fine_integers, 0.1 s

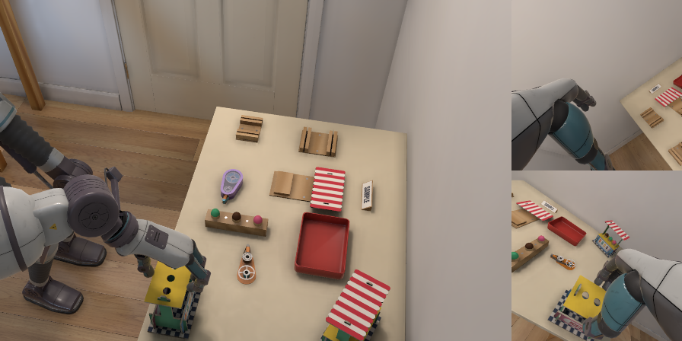R 659 -381 927, -3 1 -100, 100 9 -3, 69, tips 21 13 153, 30 102 155, 5 101 154. L 706 332 1264, 0 0 -100, -100 0 0, 119, tips 22 14 152, 30 -130 154, 6 -130 154. Base. Camera 940 -886 1885, -15 64 -76, 97 25 2
65874,-38092,92749,-21014,-22971,194,6886,2139,1252,15333,2955,10222,15455,549,10133,15423,70571,33220,126365,22213,-22209,-4,11900,2152,1366,15190,2992,-12962,15359,582,-13012,15448,0,0,0

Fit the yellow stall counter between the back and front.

65911,-38169,90149,-20995,-22954,6,5413,2094,1587,15329,2957,10129,15454,564,9965,15459,70547,33212,126373,22214,-22210,-9,11900,2152,1366,15190,2992,-12962,15359,582,-13012,15448,-3,-12,2
